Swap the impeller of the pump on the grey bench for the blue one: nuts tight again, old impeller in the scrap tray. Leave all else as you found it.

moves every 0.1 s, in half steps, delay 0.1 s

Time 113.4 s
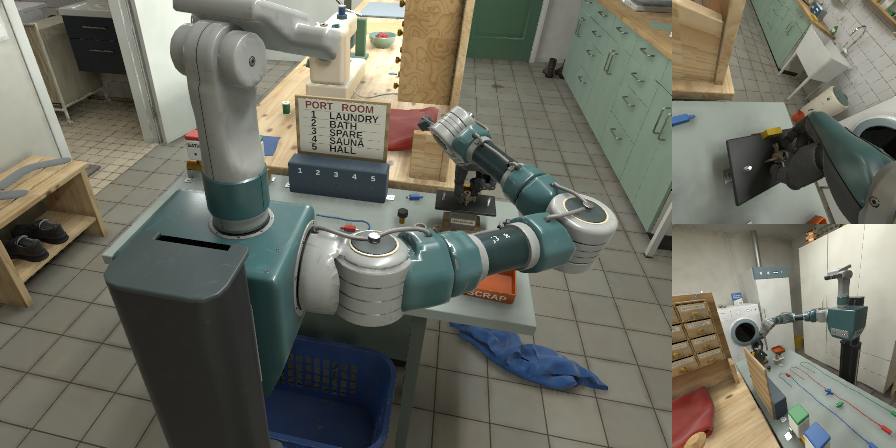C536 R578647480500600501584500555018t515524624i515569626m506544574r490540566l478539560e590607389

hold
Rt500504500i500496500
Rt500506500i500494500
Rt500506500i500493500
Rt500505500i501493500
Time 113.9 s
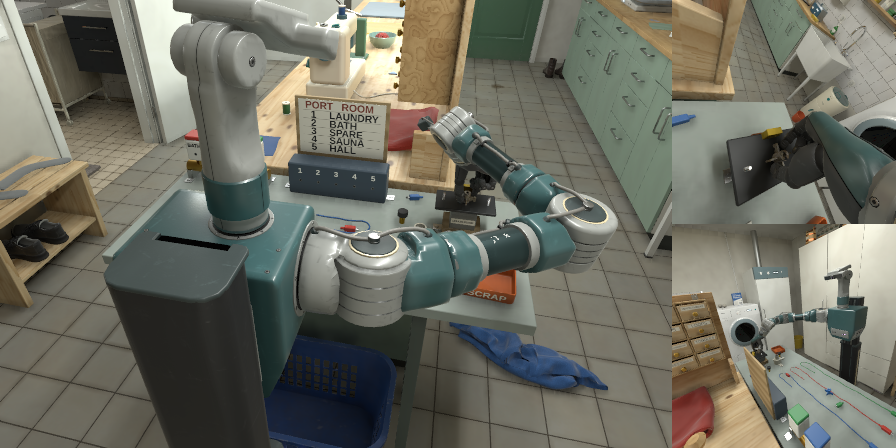C536 R578647480500600501584500555012t515528625i515565626m506544574r490540566l478539560e590607389

Rt500505500i501493500
Rt500499500i501493500
Ri501493500
Rt500508498i501493498
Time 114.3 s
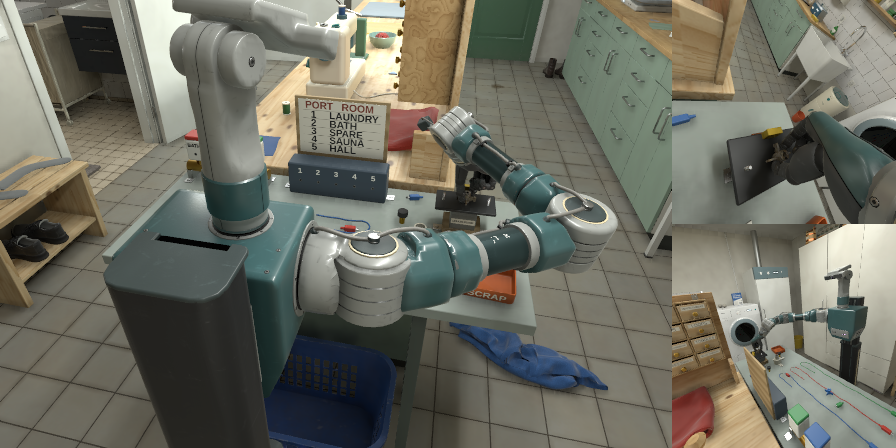C536 R578647480500600501584500555007t515529625i516558626m506544574r490540566l478539560e590607389

Rt502523493i503481492m500500497r500500498l501500498
Rt503530489i504476487r500500497
Rt502520494i503484493m500500497l501501497
R497490497t502518494m500500497r500500497
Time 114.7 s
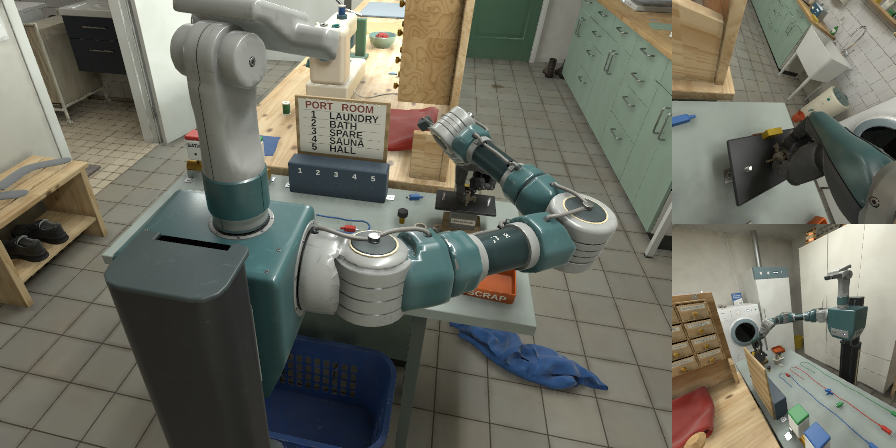C536 R578647480500600501584500555003t515531624i517556626m506544572r490540564l479539558e590607389

R496480499i502485494m500500497r500500497l501500497
R498472500t503520493i502482492m500500497r500500497l500500498
R499466498t503523492i502479490m500500497r500500497l500500498
R497466497t504526490i504476488m500500497r500500497l500500498
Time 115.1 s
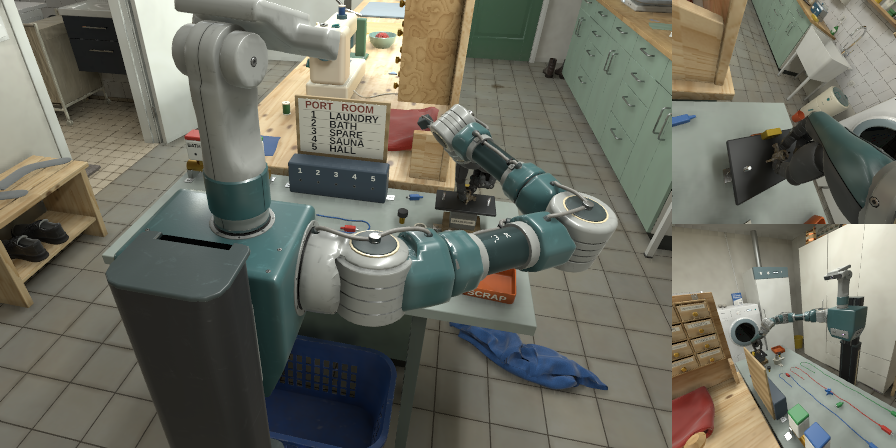C536 R578645480500600500584500555004t515531624i517556626m506544568r490540561l479540555e590606389

R497462497t504530488i503473486m500500497l500501498
R496466499t506532486i502470484m500500497r500501498l500501498
R497476497t508535484i506468482
Rm500501498r499501498l500501499
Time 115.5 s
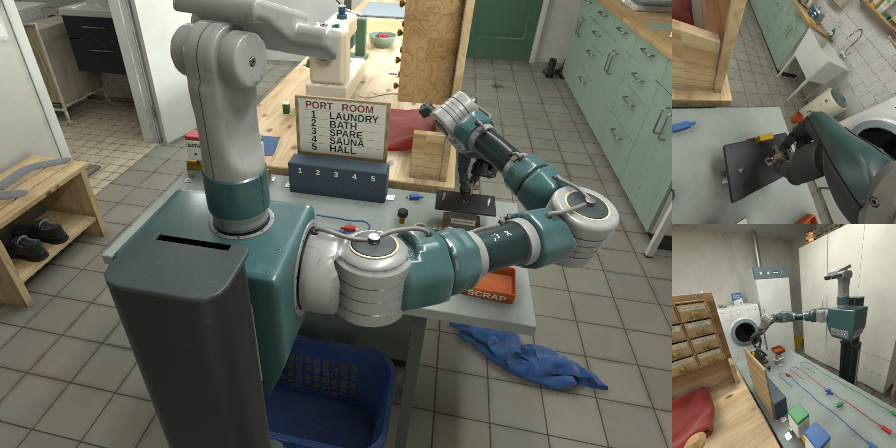C536 R578638480500600501584500555002t513533624i517556625m506544564r491541558l479541552e590604390

R498502500t508531486i505471484l500501499
Rt507524491i503478490m500501498r499501498l500501499
R499502498t506516495i502485494l500501499
Rt506516495r500502499
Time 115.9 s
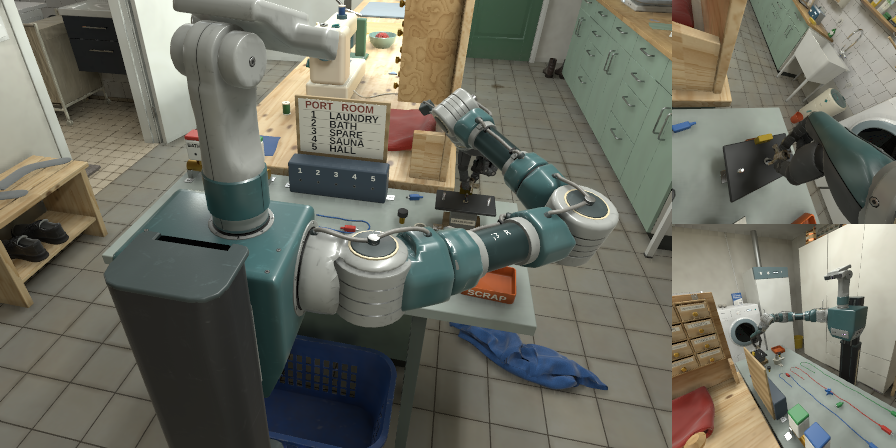C536 R578638480500600501584500555003t514533624i519556626m506545562r490542556l478542551e590604390

hold
R497496493500498500500i502485494m500500501
R498488483500494500500
R499490461500484498500t502516495
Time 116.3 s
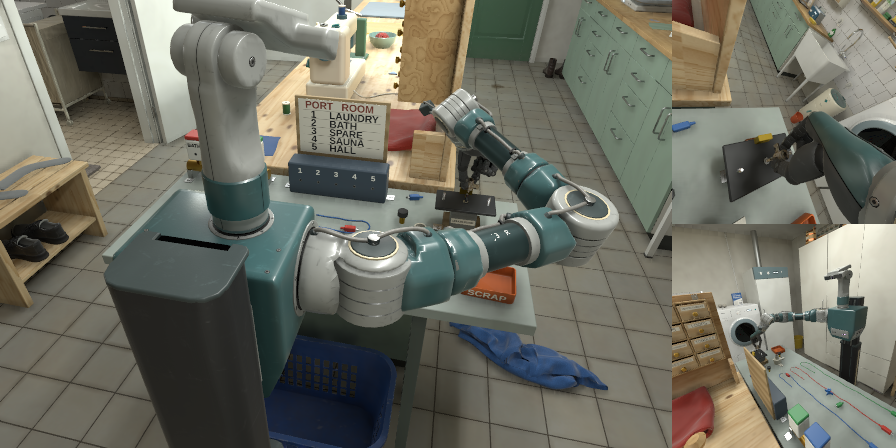C536 R578638479500600500583500556004t517532624i516557626m506545562r490543555l478542551e590604388

R501504434500474498500
R506520415500466500500t501515495i503485494
R507528409502462500500t501517495i503484494
R506532407500460500500t501520493i503481492l500499500
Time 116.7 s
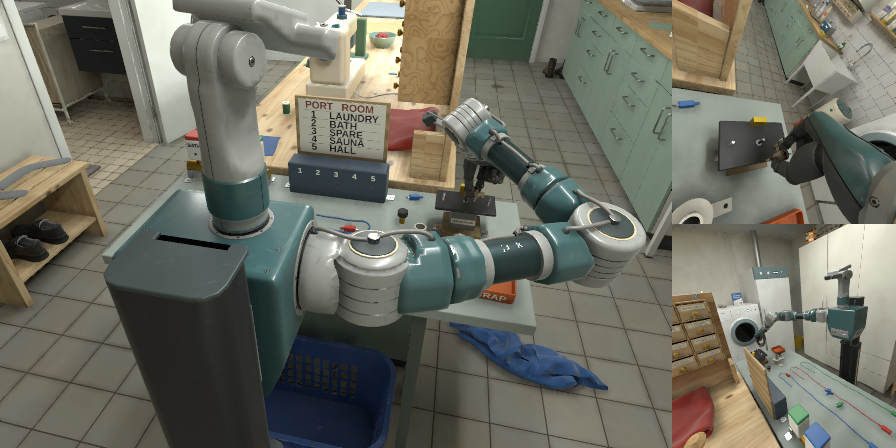C536 R579640466500600501571499571004t517532624i516557626m506545563r490543555l478542551e595605369

R503536408500460500500t501516495i502484494
R503538408500462500500t502519493i504481492
R503540408500462500500t502515496i503486495
R504540413500462500500t502516495i502484494
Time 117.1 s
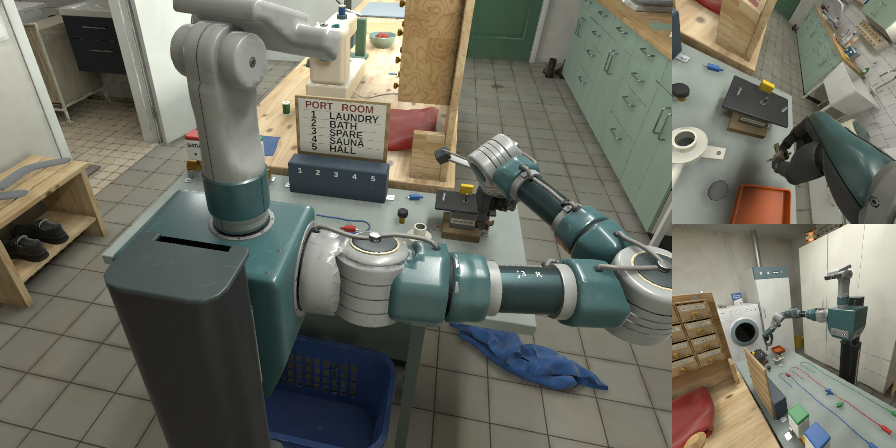C536 R580648447500600501549499587003t516533624i520557626m506545563r490543555l478542551e594602342

R505542419500464500500t503514496i498485494
R503540435500470500500
R500534455500476500500
R499522477500486500500
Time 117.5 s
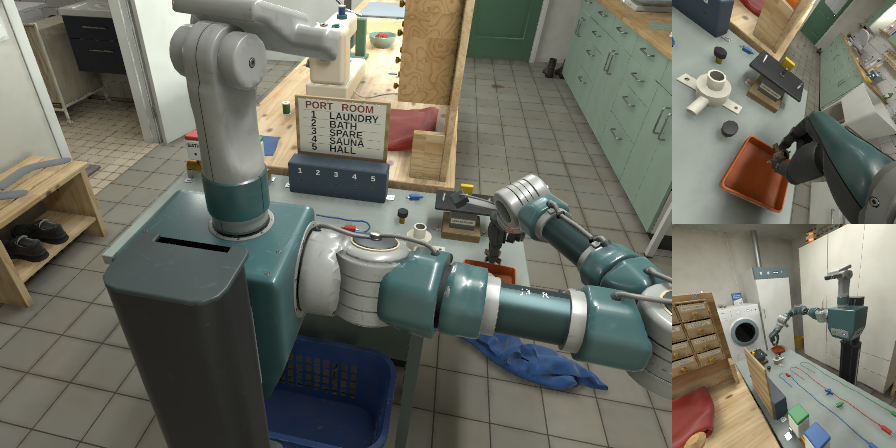C536 R581656432500600501527499596004t516532624i516557626m506545563r490543555l478542551e589597326

R500510492
hold
hold
hold
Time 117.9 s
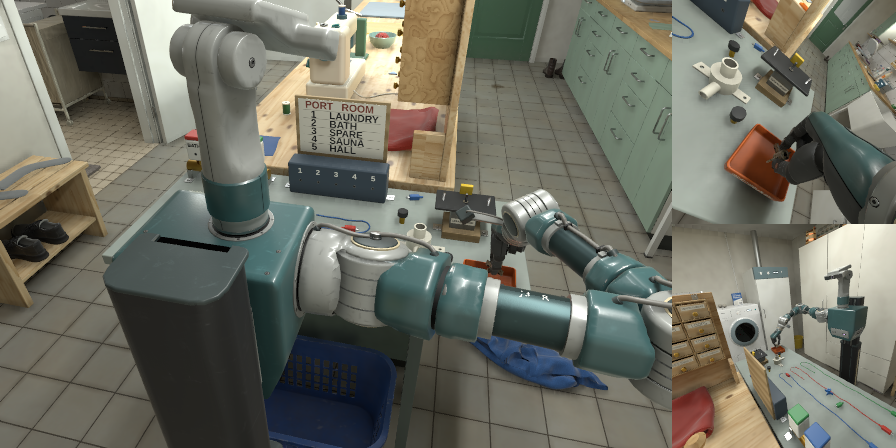C536 R582658430500600501522499597004t516532625i516557626m506545563r490543555l478542551e589596325

hold
R492518498502500499500
R490536498503500495500
R490542498503500495500
R490534500503500497500
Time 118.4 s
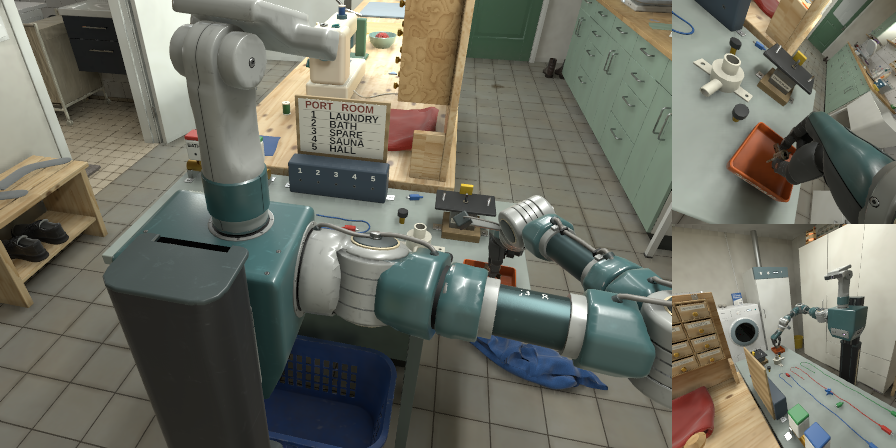C536 R581663430502600502522497597004t516532625i516557626m506545563r490543555l478542551e589597325

R492524498
R494518499500500498500
R499510498
hold
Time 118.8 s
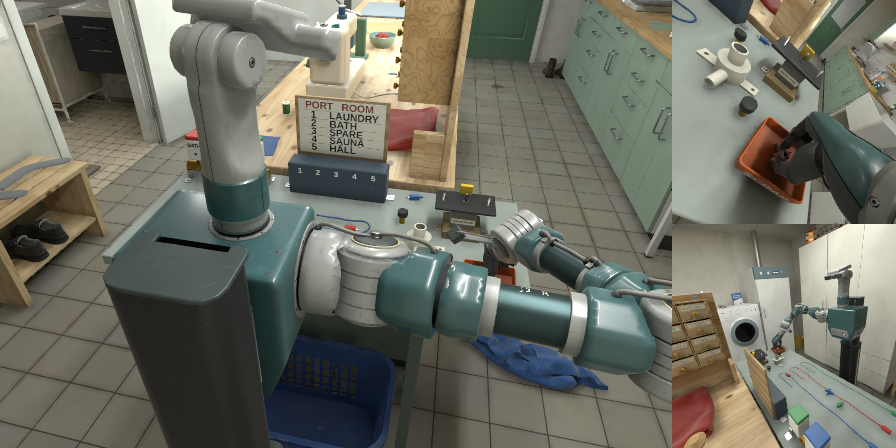C536 R580668430503600503522496597004t516532625i516557626m506545563r490543555l478542551e589597326

Rt502516495i503484494
Rt502519493i503481492
R498502500t501516495i502484494
Rt500505499i500495498
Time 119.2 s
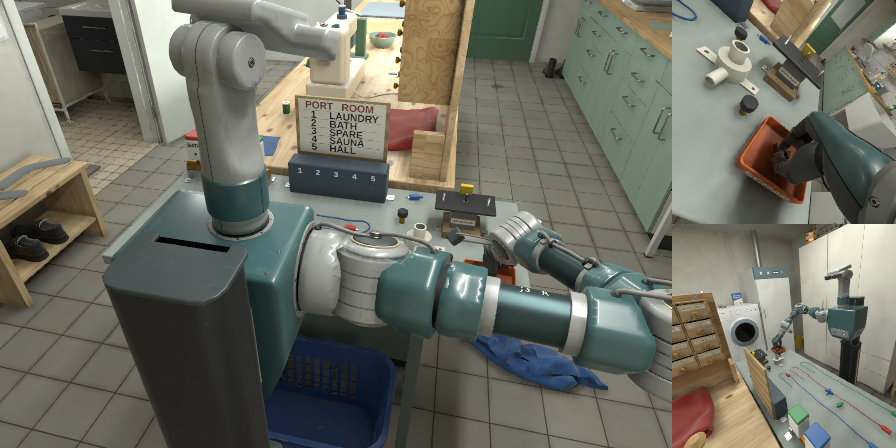C536 R580668430503600503522496597003t516533624i516557626m506545563r490543555l478542551e589597326

Rt500499500i500501500
Rt501498500i500501500
Rt501498500i500502500
Rt501498500i500502500
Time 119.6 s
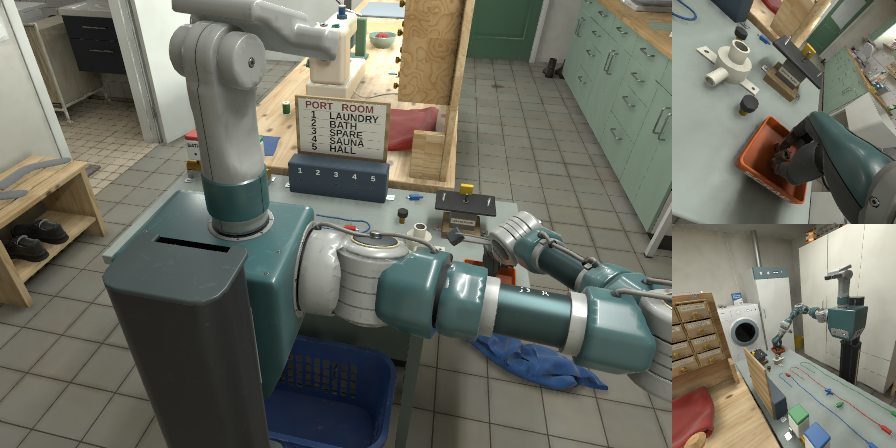C536 R580668430503600503522496597006t516531624i516559626m506545563r490543555l478542551e589597326

Rt500494500i499507500m500500502r500499501l500499501
Rt500493500i499508499m500501504r500497503l501497503
Ri499505499m500500505r500499505l501499504
Rt499495500m500498507r500499504l501499503
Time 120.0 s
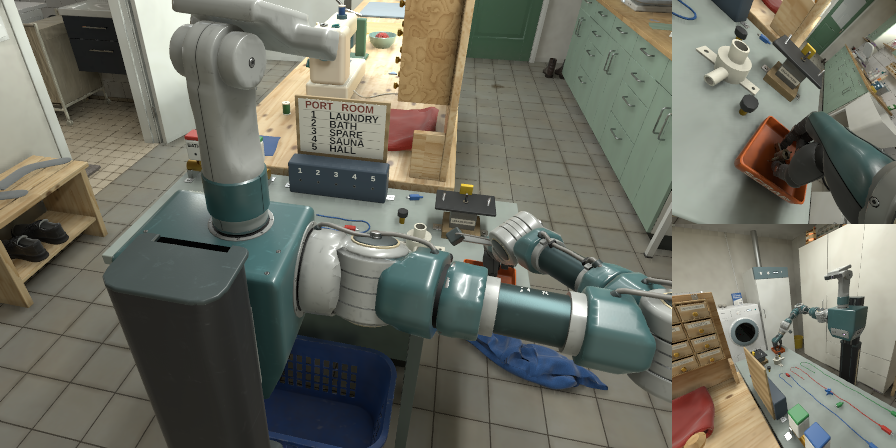C536 R580668430503600503522496597012t516527624i515565626m506545565r490542557l478540552e589597326

R498498500t499494500i500502500m500498506r500499507l501500505
R498484500t499494500m500500502r500499505
R496466499m500500502r500500504l500500504e495502485
R494450499t500502500m500500502r500500502l500500502
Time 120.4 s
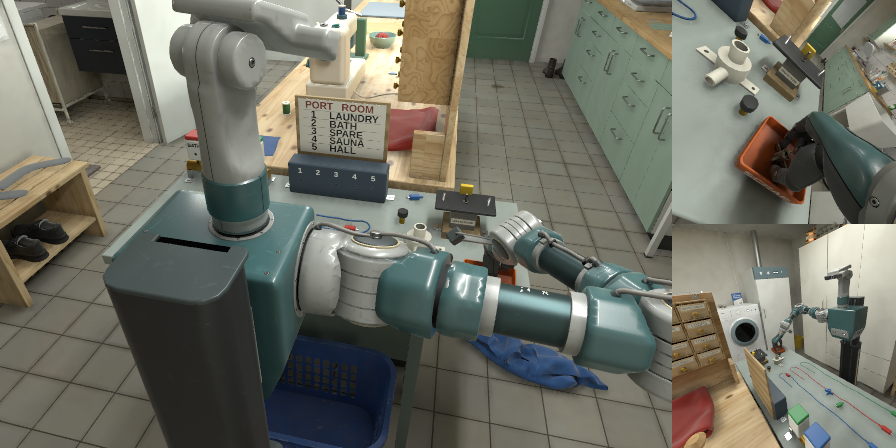C536 R580666430503600503522496597021t515521624i515568625m507544571r490540564l479539558e589597325

R492442500t500505500m500500503
R485454503
R480470506
R485486505
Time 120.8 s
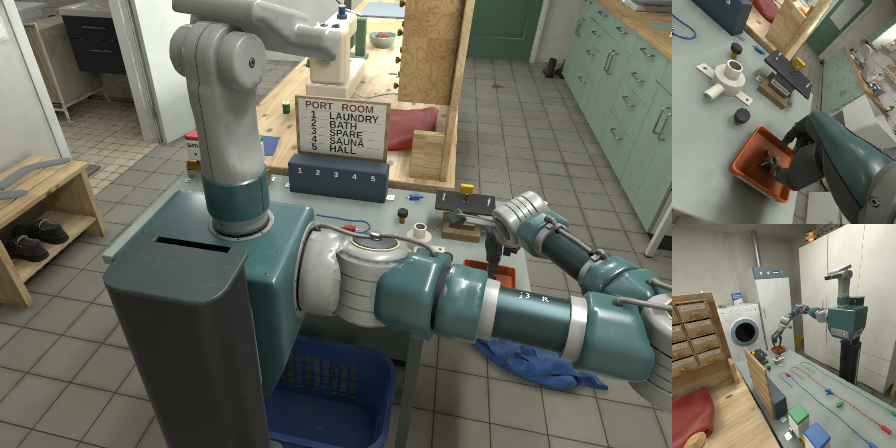C536 R578657430504600503522496597017t515524624i515569625m507544574r490540566l478539559e589597324

hold
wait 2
Rt500499501i500502501m500500501
Rt500492502i501511502m499500512
Rt500479502i503523502m498511533
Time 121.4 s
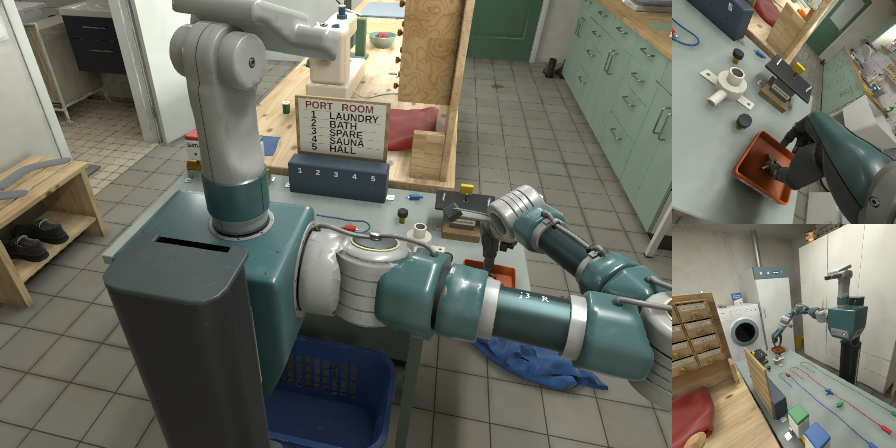C536 R577655430504600503522496597018t515524625i515570626m507544575r490540566l478539559e589597325

Rt500469499i506530499m497537546
Rt500472497i506524497m500558537
Ri505514497m502546517
Rm502529502
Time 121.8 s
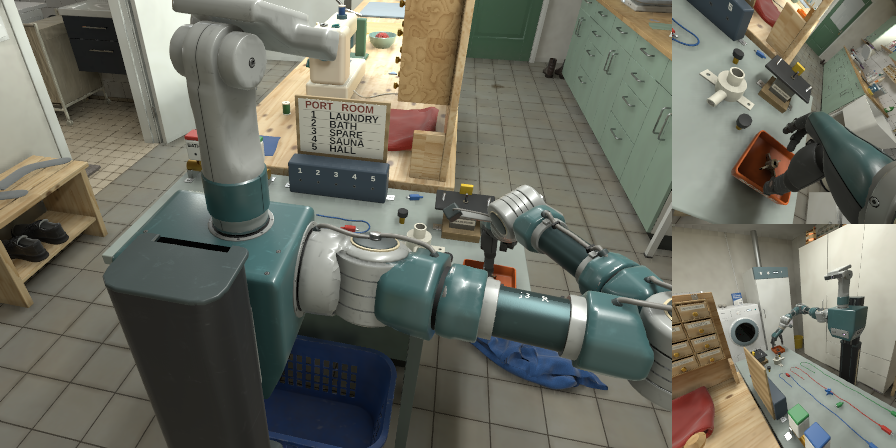C536 R577655431504600503522496597088t515492624i521602625m504588626r490540566l478539559e589597325

Rm501511499
Ri501500500
R496498499t500505501i501498501m500497500
R485486503500502500500t500511501i500493501m500490500
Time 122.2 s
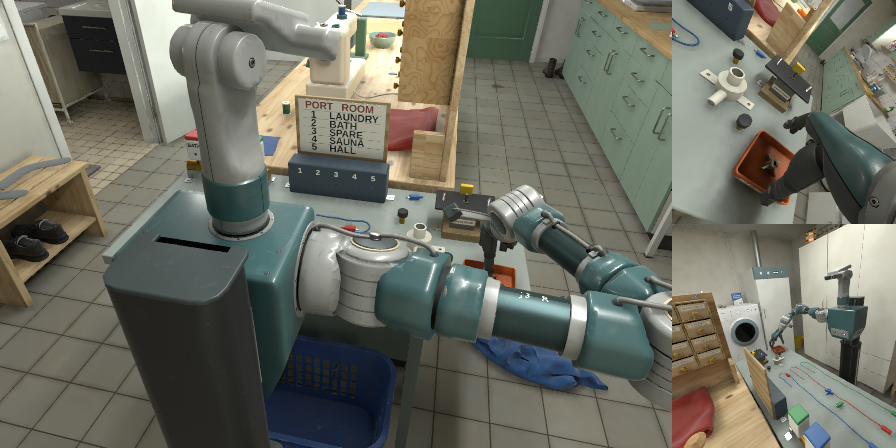C536 R577655431504600503522496597096t515489623i524606624m506606625r490540566l478539559e589597325

R469472509500504500500t500515501i500488501m500488500
R440468519500508500500t500512500i500490500m500488500
R415472527500512502500t500511500m500488500
R400480534500514502500t500512500i500493499m500488500
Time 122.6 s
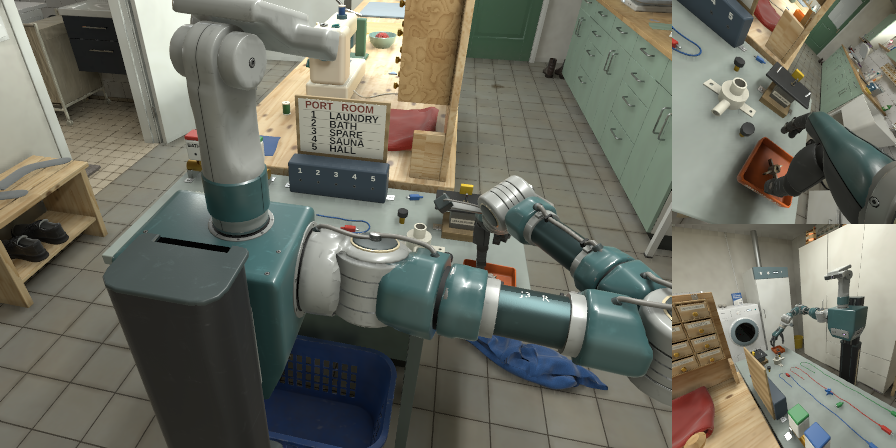C536 R569651433503600503526496596072t515505625i524592626m506591625r490540566l478539559e592599332

R395486537500514500500t500514500i500490500m500488500
R393490536500514500500i500489500m500488500e522524635
R391492536498514501500t500503500i500489500m500495500
R391494534498514501500t500502500i500494500m500496500
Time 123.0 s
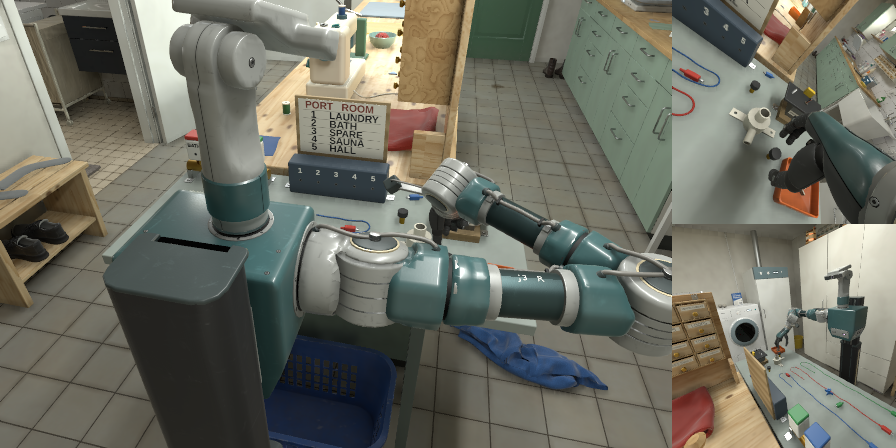C536 R548648440503600503536496593045t515519625i524581626m506576625r490540566l478539559e596605360

R389500533500514500500t500502500i500495500
R389500533500514500500t500501500i500499500
R389500533500514500500t501508498i500495499m500495499r500500498l501500499e442512659
R389502533500514502500t500502500i500498500m500499500r500500501l501500500e426488647
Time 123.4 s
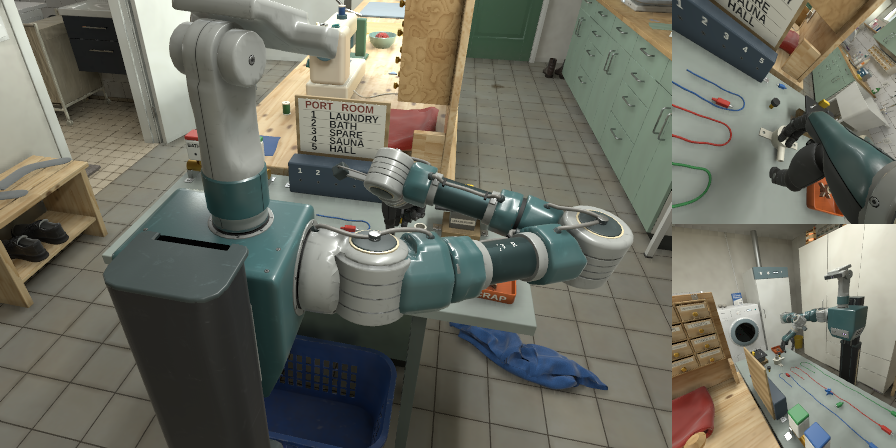C536 R526647448502600502545497589040t515520625i524576626m506574625r490540566l478539559e587609394

R391502534500514502500t500499500r500500501e417460633
R391502534500514500500r500500501l500500501e409442622
R391504534500514500500e401434608
R389506533500514502500e390428593
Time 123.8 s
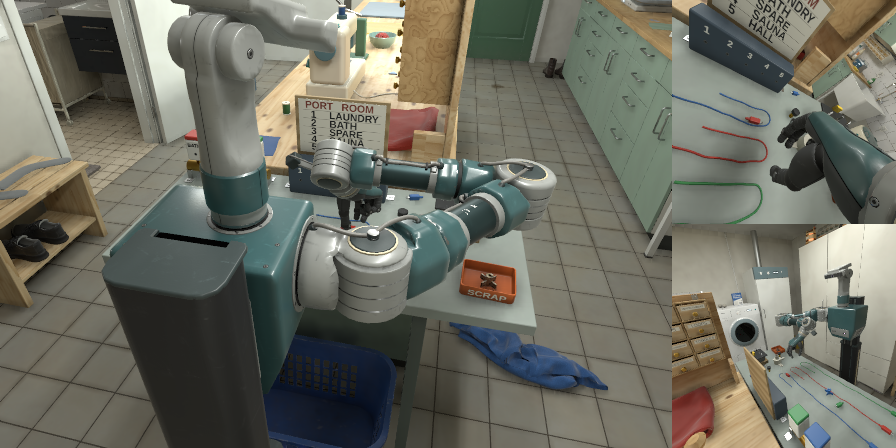C536 R504648455502600502554497584038t515521624i524574626m506573625r490540566l479539560e568599421

R391506534500514502500e383426577
R392506532500514502500e381426562
R392508532500514502500e375434551
R392510532501514502500e377466543
